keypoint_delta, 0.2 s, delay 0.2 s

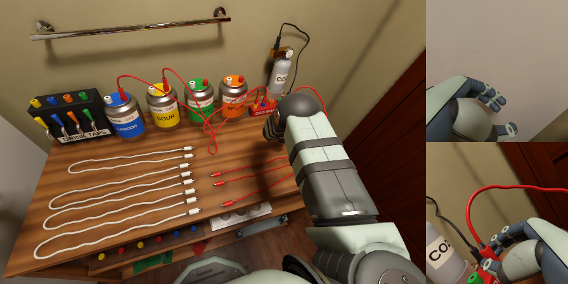R 334 483 626, -13 10 99, 99 0 14, 10, tips 14 29 103, 20 52 105, 6 51 105, -8 36 46. L -607 408 215, -32 41 86, 89 -18 42, 27, tips 13 -20 104, 20 -59 105, 5 -59 106, -8 -34 55. Base. Head -16 50. Camera 583, 0 77 64, 100 0 0

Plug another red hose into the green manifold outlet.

R500499500509499501489499499t501520492i499491497m498488494r500500500 L500500500504499502496501499t499501500i500500500m500499499r500500500
